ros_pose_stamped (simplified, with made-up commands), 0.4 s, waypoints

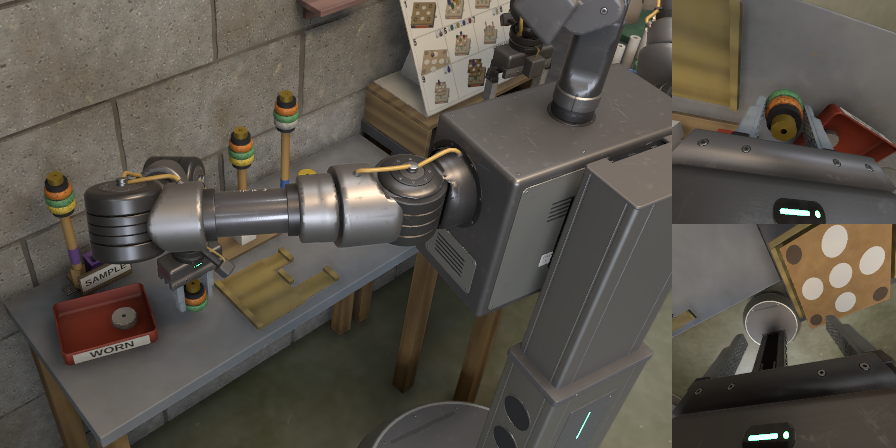R 358 -199 1046, 0 0 -100, 0 -100 0, 110. L 369 484 783, 1 0 -100, -22 98 0, 49. Base. Camera -554 767 1850, 62 -39 -68, -49 -87 6
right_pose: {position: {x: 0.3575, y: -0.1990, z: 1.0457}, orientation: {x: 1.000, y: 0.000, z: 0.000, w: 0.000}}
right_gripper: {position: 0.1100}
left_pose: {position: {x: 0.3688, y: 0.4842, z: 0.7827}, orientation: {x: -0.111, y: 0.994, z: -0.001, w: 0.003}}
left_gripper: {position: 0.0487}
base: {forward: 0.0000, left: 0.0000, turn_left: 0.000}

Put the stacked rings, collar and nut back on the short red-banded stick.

right_pose: {position: {x: 0.3576, y: -0.1992, z: 1.0458}, orientation: {x: 1.000, y: 0.000, z: 0.000, w: 0.000}}
left_pose: {position: {x: 0.4020, y: 0.4687, z: 0.9313}, orientation: {x: -0.111, y: 0.994, z: 0.000, w: 0.002}}
left_gripper: {position: 0.0409}
base: {forward: 0.0001, left: 0.0000, turn_left: 0.000}
